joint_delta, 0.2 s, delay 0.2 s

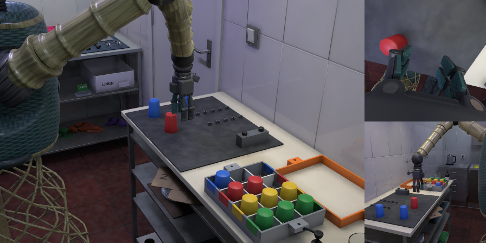R joints 127 17 41 112 -63 -48 58, 652 -16 125, 0 -1 -100, 21 -98 1, 67. Torso joints 689. Base. Camera 227 -1512 841, 25 87 -44, 96 -27 1

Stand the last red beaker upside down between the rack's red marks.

R492434535485519506550500 T499 B500500500
